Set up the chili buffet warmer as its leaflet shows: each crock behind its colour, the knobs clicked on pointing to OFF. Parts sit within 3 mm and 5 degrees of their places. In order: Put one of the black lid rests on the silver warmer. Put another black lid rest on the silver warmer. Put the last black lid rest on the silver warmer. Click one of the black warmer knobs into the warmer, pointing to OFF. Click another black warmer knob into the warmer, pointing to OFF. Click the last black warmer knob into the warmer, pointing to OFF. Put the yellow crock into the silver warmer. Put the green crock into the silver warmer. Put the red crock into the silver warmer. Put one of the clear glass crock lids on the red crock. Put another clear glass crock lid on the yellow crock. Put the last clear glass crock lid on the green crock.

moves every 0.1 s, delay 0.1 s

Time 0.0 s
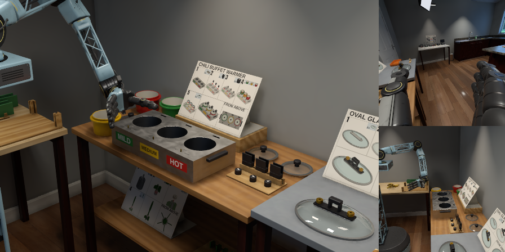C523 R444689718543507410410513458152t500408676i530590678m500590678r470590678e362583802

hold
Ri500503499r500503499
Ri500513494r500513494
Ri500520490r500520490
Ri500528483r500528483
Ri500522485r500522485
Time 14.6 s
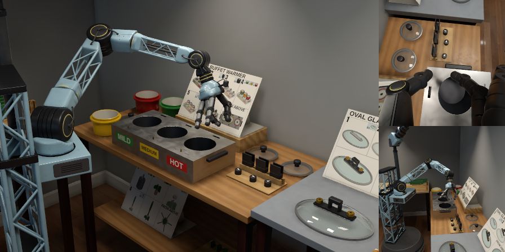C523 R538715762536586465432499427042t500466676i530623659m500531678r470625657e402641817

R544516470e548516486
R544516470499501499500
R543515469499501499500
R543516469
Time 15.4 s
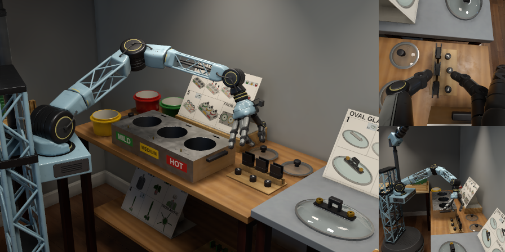C523 R573728737534585461430496429042t500466676i530623659m500531678r470625657e441655802

R530518479499500499500
R519517487
R511514494
R504508498
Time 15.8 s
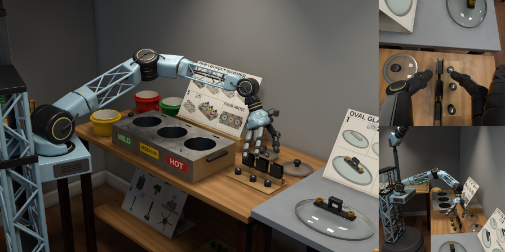C523 R585736728534585459429494430042t500466676i530623659m500531678r470625657e453663794

hold
hold
hold
hold
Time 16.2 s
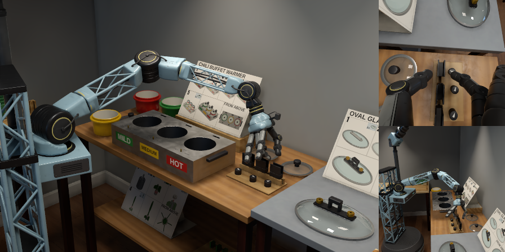C523 R586738727534585460429495430042t500466676i530623659m500531678r470625657e454664794

R499500501
R502504498t500503500i500502498m500497500
R508511492m500495499r500499501
R512518488500501500500t500512497i500499501m500482495r500494505
R510522490t500502500i500503497m500499500r500500501
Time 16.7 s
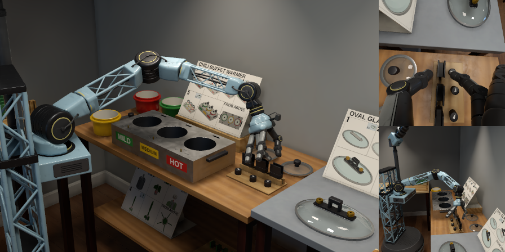C523 R587740726535585460429495429038t500468676i530622659m500529678r470625657e456665793

R505520496t500505499i500502498m500494499r500499501e507515498
R501518498t500497502i500504497m500508503r500503497
R500515500i500504496
R500512499t500497501i500503497
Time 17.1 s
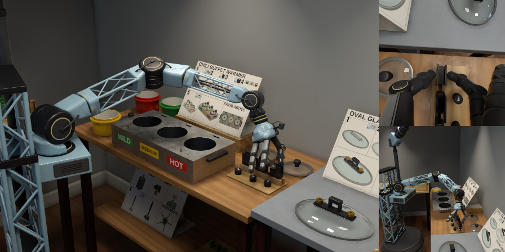C523 R590748724534585459429495430026t500473675i530622660m500523676r470623658e459671791

R500507499
hold
hold
hold
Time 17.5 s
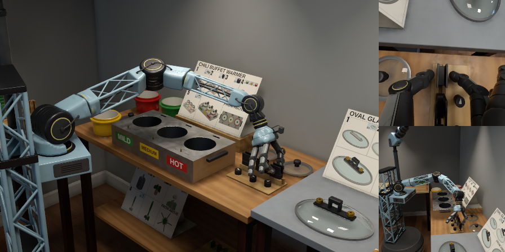C523 R590752723534585459429495430034t500470676i530625657m500528678r470624657e460672791

R500500500
hold
R500500501
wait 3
Rt500502500m500498500
R500500501t500505500m500495500
Rm500495500
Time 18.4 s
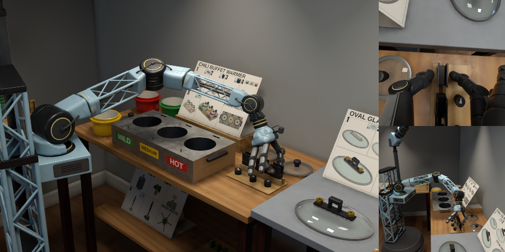C523 R590752724534585459429495430034t500470676i530625657m500528678r470625657e459672791

Rt500505500m500495500
Rt500505500m500495500
Rt500505500m500495500
Rt500505500m500498500
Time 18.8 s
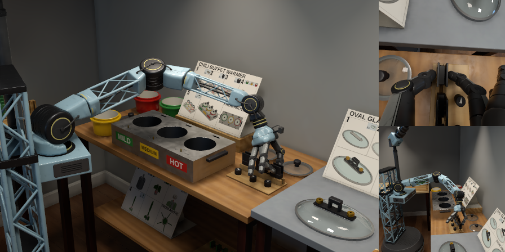C523 R590752724534585459429495430023t500475676i530625657m500522678r470625657e459672791

Rt500505498i500499501m500490496r500499501
Rt500516493i500494505m500472487r500497503
Rt500527487i500493506m500458476r500494505
Rt500530485i500492506m500455474r500492506
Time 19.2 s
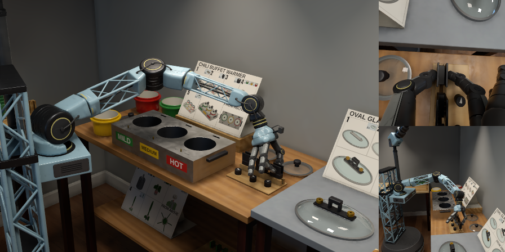C523 R590752724534585459429495430018t500478676i530623658m500520678r470624657e459672791

R500500499i500492506m500455474r500492506
Ri500492506r500492506
Ri500492505r500492505
Ri500492505r500492505
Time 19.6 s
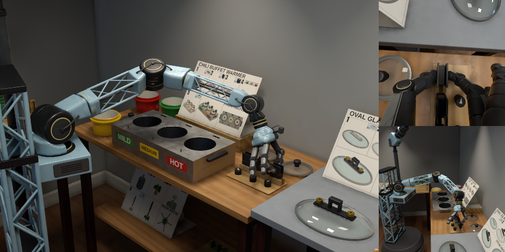C523 R590752724534585459429495430017t500479675i530613666m500519677r470615664e459672791

Ri500492505r500492505
R500495500i500492505r500493504
R500488500i500492505r500493504
R500476500i500492504r500493504
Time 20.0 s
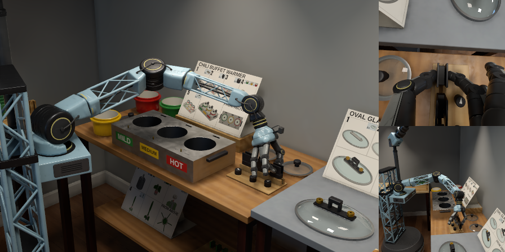C523 R590752724534585459429495430017t500479675i530604672m500519677r470605670e459672791

R499464500
R496455504r500495503e492479501
R489450510i500498501r500495503e487477506
R479457521
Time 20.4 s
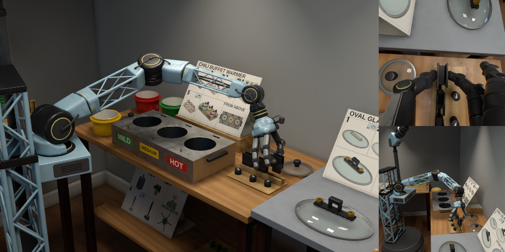C523 R590738724534585459429496430017t500479675i530596676m500519677r470598674e457665790

R468470531
R461484539
R458491542e457491534
R458494542e456495533
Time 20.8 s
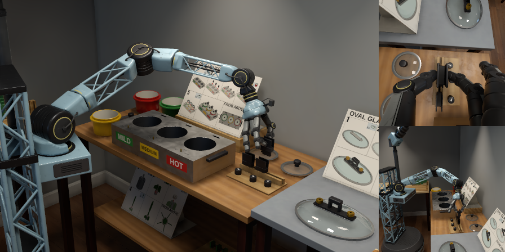C523 R578725736535585460429496430017t500479675i530595676m500519677r470595677e445656800

R458495543e455496531
R457494543e455495528
R457494544e455496526
R457495544e454497524
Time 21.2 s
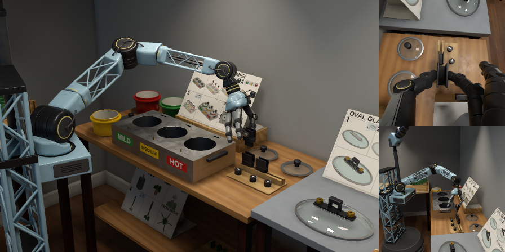C523 R561722752535584460429496430017t500479675i530595676m500519677r470594677e426653812

R457498544500500501500e454501523
R457499543
R457500543
R457500543
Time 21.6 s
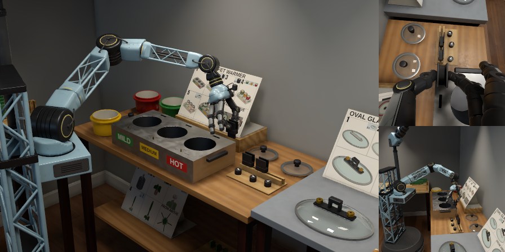C523 R544721770535585460429496430017t500479675i530595676m500519677r470594677e407653822

R457500543
R458500543e456507513
R458500542e457509512
R458500542e457509510
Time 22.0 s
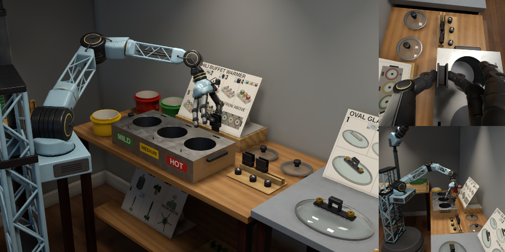C523 R527720787535584460429496430017t500479675i530595676m500519677r470594677e387654827

R457500543500500501500e457507507
R457500543e458507505
R458500543e460508504
R458499542e462509503
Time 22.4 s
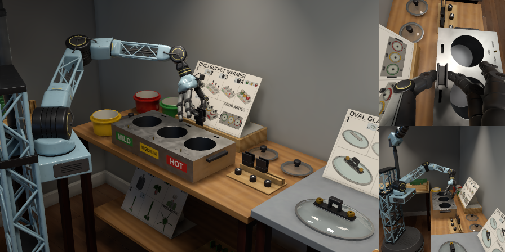C523 R509720804535585460429496430017t500479675i530595676m500519677r470594677e369657831

R458500542
R458500543
R458499543
R458499543
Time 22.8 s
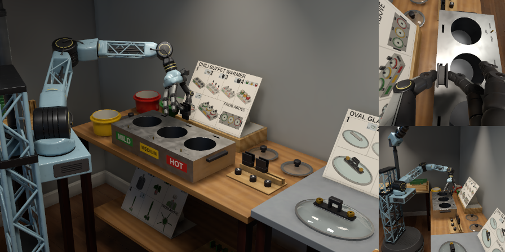C523 R492720821535585460429496430017t500479675i530595676m500519677r470594677e353660831

R458499543e470509498
R461501540e475511499
R466505535
R474509526
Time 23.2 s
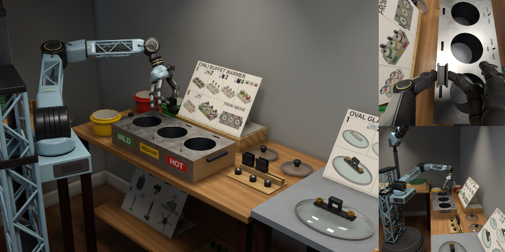C523 R475720839535584460429496430017t500479675i530595676m500519677r470594677e341663830

R484512516
R493510508
R498506503
hold
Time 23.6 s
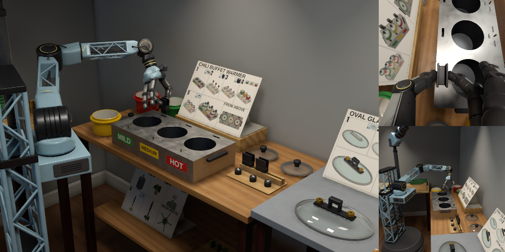C523 R467724846535584459429496430017t500479675i530595676m500519677r470594677e336667830

hold
R500499499
hold
hold
R500499499
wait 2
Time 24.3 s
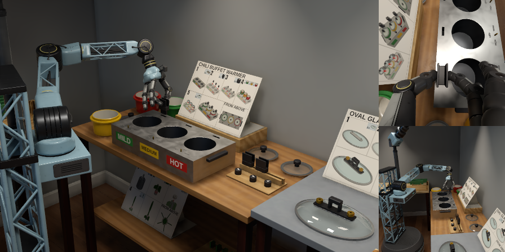C523 R467724846535585460429496430017t500479675i530595676m500519677r470594677e336666830

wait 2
R499501500
R498502500500501500500
R498503500
R499504500
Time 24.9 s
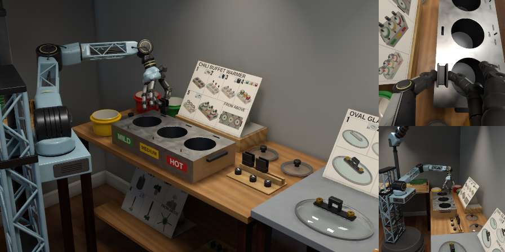C523 R467724846535585459428496430017t500479675i530595676m500519677r470594677e336667830

R500505500
R500505500
R500506499
R500506499
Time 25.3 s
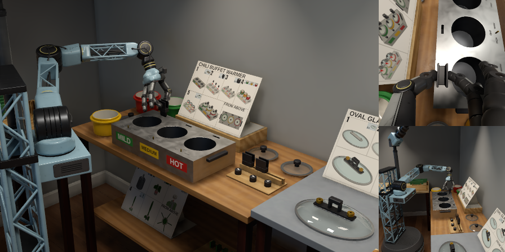C523 R466726846534585459428496430017t500479675i530595676m500519677r470594677e336668831

R500506500
R500505500
R500506500
R500506500
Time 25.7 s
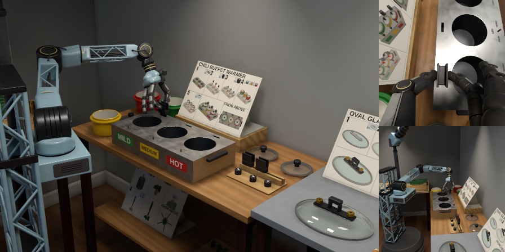C523 R466729846534585459428496430017t500479675i530595676m500519677r470594677e336669831

R500506500
R500505499
R500505499
R500505499
